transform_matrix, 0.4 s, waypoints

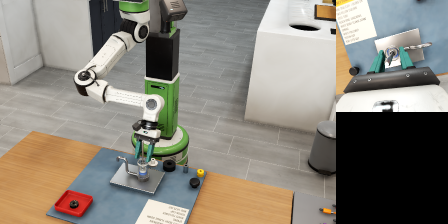R 815 235 138, 42 -4 -90, -9 -100 0, 41. Base. Camera 1951 704 1078, -82 -27 -51, -32 95 2
matrix: 0.901 -0.085 0.424 0.815 -0.075 -0.996 -0.040 0.235 0.426 0.004 -0.905 0.138; gripper: 0.041
base: 0.000 0.000 0.000

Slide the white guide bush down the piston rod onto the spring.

matrix: 0.901 -0.085 0.426 0.728 -0.075 -0.996 -0.041 0.234 0.428 0.005 -0.904 0.111; gripper: 0.044
